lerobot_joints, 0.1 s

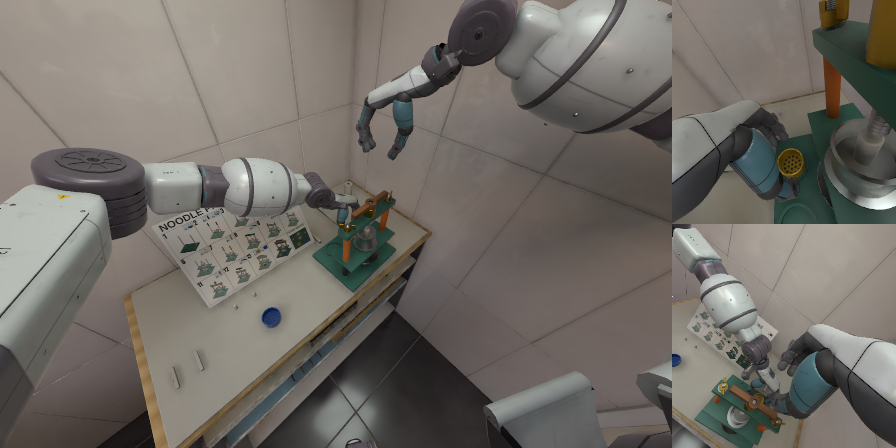R joints 100 71 -73 122 89 -69 18, 572 -250 1288, 1 2 -100, 82 57 2, 42, tips 21 27 153, 34 89 155, 9 90 155. L joints 95 10 -114 79 81 -26 34, 686 -228 918, -17 -15 -97, -69 72 1, 70, tips 21 -13 153, 34 -103 154, 9 -104 154. Torso joints 558. Base. Head -15 46. Camera 120 -22 1540, 67 -18 -72, -26 -97 0
{"right_j1.pos": 100.3, "right_j2.pos": 71.0, "right_j3.pos": -72.5, "right_j4.pos": 122.0, "right_j5.pos": 89.3, "right_j6.pos": -68.6, "right_j7.pos": 18.5, "right_grip.pos": 35, "right_thumb_x.pos": 20.9, "right_thumb_y.pos": 27.0, "right_thumb_z.pos": 152.8, "right_index_x.pos": 33.6, "right_index_y.pos": 89.0, "right_index_z.pos": 154.5, "right_middle_x.pos": 9.5, "right_middle_y.pos": 89.6, "right_middle_z.pos": 154.7, "left_j1.pos": 94.9, "left_j2.pos": 10.4, "left_j3.pos": -114.3, "left_j4.pos": 79.2, "left_j5.pos": 81.3, "left_j6.pos": -26.5, "left_j7.pos": 34.4, "left_grip.pos": 59, "left_thumb_x.pos": 21.3, "left_thumb_y.pos": -12.6, "left_thumb_z.pos": 153.2, "left_index_x.pos": 33.8, "left_index_y.pos": -102.9, "left_index_z.pos": 154.4, "left_middle_x.pos": 9.3, "left_middle_y.pos": -103.6, "left_middle_z.pos": 154.5, "t1.pos": 558.1, "forward.pos": 0.0, "left.pos": 0.0, "turn_left.pos": 0.0, "pan.pos": -14.9, "tilt.pos": 45.7}

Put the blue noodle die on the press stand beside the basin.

{"right_j1.pos": 100.4, "right_j2.pos": 71.0, "right_j3.pos": -72.5, "right_j4.pos": 122.1, "right_j5.pos": 89.2, "right_j6.pos": -68.8, "right_j7.pos": 18.6, "right_grip.pos": 36, "right_thumb_x.pos": 20.4, "right_thumb_y.pos": 27.2, "right_thumb_z.pos": 153.0, "right_index_x.pos": 33.8, "right_index_y.pos": 89.2, "right_index_z.pos": 154.5, "right_middle_x.pos": 9.5, "right_middle_y.pos": 90.2, "right_middle_z.pos": 154.2, "left_j1.pos": 96.0, "left_j2.pos": 15.6, "left_j3.pos": -112.9, "left_j4.pos": 83.6, "left_j5.pos": 89.4, "left_j6.pos": -28.9, "left_j7.pos": 20.1, "left_grip.pos": 59, "left_thumb_x.pos": 21.5, "left_thumb_y.pos": -13.1, "left_thumb_z.pos": 153.2, "left_index_x.pos": 33.7, "left_index_y.pos": -102.8, "left_index_z.pos": 154.4, "left_middle_x.pos": 9.3, "left_middle_y.pos": -103.1, "left_middle_z.pos": 154.4, "t1.pos": 557.7, "forward.pos": -0.1, "left.pos": 0.1, "turn_left.pos": 0.0, "pan.pos": -14.9, "tilt.pos": 45.7}
